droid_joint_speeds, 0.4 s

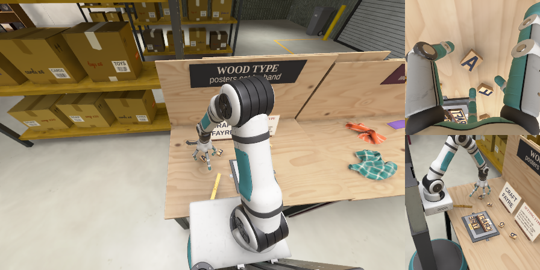R joints -15 30 120 0 30 77, 495 113 66, 0 0 -100, 46 -89 0, 105, tips 0 -65 147, 111 -36 131, 35 48 147, -34 47 147, -113 -37 129. Torso joints 743. Base. Camera 19 179 835, 64 -7 -77, -11 -99 0

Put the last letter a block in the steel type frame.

[-0.01, 0.01, -0.01, 0.01, -0.01, -1.62, 0.52, 0.000, 0.025, 0.000, 0.000, 0.000, 0.000, -0.016, -0.022, 0.000, 0.014, -0.020, 0.000, 0.000, 0.000, 0.000, 0.000, 0.000, 0.000, 0.000]
